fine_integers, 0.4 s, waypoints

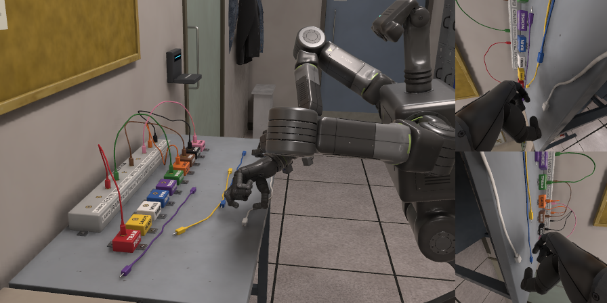R 437 -224 858, 16 -73 -67, 98 21 0, 20, tips 17 23 106, 17 71 108, 6 43 74, -10 40 66, -21 39 59. L 465 189 861, 3 74 -67, -100 5 0, 20, tips 17 -22 106, 17 -71 108, 7 -44 74, -10 -40 66, -21 -39 60. Base. Camera 343 1249 1376, 15 -94 -32, -99 -16 1
43736,-22439,85830,15096,18714,-6683,1967,1701,2271,10644,1667,7143,10773,622,4332,7437,-963,4023,6561,-2131,3868,5914,46458,18949,86092,-16795,17600,7522,1997,1680,-2226,10636,1673,-7077,10792,656,-4368,7367,-994,-3997,6587,-2141,-3883,5954,0,0,0

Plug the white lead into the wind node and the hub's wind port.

43770,-22648,83450,15006,18772,-6655,1237,1701,2771,10644,1784,6493,10777,622,4352,7362,-964,4025,6577,-2059,3890,5874,46496,19050,83554,-16806,17610,7520,1263,1780,-2726,10636,1696,-6427,10794,657,-4369,7377,-1001,-4003,6547,-2128,-3899,6002,0,0,0
